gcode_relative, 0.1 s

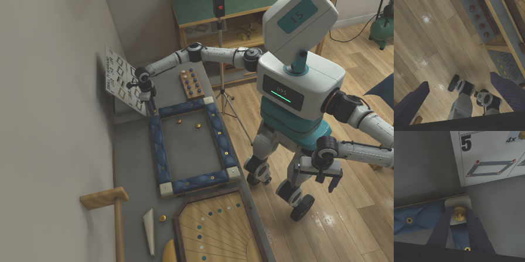R 464 -606 62, 0 -1 -100, -76 -65 0, 30. L 327 309 177, 0 0 -100, 60 -80 0, 128. Base. Camera 963 508 1242, -37 -53 -76, -74 66 -10

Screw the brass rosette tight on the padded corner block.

T1 G91 G1 X-0.1 Y-0.3 Z-0.2 A0.0 B0.0 C-11.1 S0.0
